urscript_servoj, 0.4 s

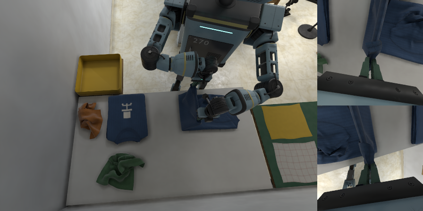R joints 96 12 -91 116 86 -99 86, 306 -17 241, 4 -16 -99, 31 -94 16, 6. L joints 85 19 -72 82 -103 91 -103, 516 55 239, 5 -17 -99, -30 94 -17, 7. Torso joints 509. Base. Camera 824 -120 1114, -34 -9 -94, -26 96 1
servoj([1.6715, 0.2073, -1.5911, 2.0202, 1.4972, -1.7287, 1.4961]) # right
rq_move(241) # right
servoj([1.4796, 0.3354, -1.2638, 1.4303, -1.8009, 1.5826, -1.7913]) # left
rq_move(238) # left
set_torso([0.509])
set_base([0.000, 0.000, 0.0000])

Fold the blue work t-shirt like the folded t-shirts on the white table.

servoj([1.6715, 0.2061, -1.5910, 2.0198, 1.4977, -1.7290, 1.4969]) # right
rq_move(240) # right
servoj([1.4792, 0.3369, -1.2634, 1.4321, -1.8010, 1.5822, -1.7910]) # left
rq_move(245) # left
set_base([-0.002, 0.007, -0.0008])
